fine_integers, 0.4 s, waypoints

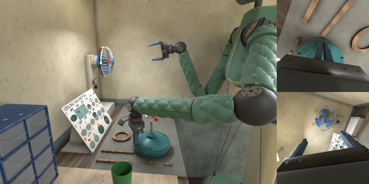R 701 2 1346, 98 11 -17, -10 -42 -90, 110. L 659 519 902, -1 -1 -100, 61 -79 0, 7. Base. Camera 402 1270 1403, 30 -92 -27, -95 -31 0
70100,158,134622,-16919,9635,-13288,11000,65943,51857,90188,29721,10059,-106,705,0,0,0

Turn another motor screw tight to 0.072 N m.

70136,139,134602,-16921,9636,-13285,11000,65909,51892,90285,29962,9351,-131,0,4,-10,-4
